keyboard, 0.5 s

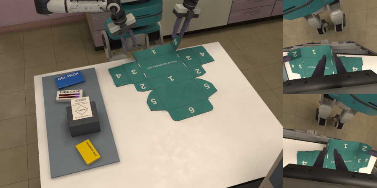R -55 949 1224, 27 96 9, 90 -28 34, 33. L 186 950 1315, -26 96 -11, 89 28 35, 33. Base. Camera 1030, 0 73 68, 100 0 0

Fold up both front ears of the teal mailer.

R> d56 f27 w21 i1 l1 x1 L> a56 f27 s21 j1 x1
